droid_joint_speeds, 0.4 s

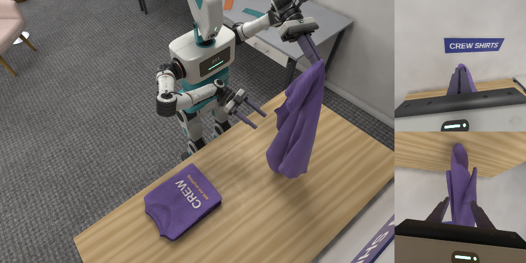R joints 112 32 -112 135 -155 76 -65, 517 -41 1125, 89 26 -37, -22 97 14, 68. L joints 130 8 -76 52 -106 71 47, 660 21 1517, 90 -24 -38, -17 -96 21, 3. Torso joints 399. Base. Camera 970 -652 2097, -50 29 -82, 60 79 -8

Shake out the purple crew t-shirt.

[-0.12, 0.20, 0.01, 0.00, -0.27, -0.31, -0.20, 0.51, 0.00, 0.00, 0.00, 0.00, 0.00, 0.00, 0.00, 0.99, 0.000, 0.000, 0.000, 0.000]
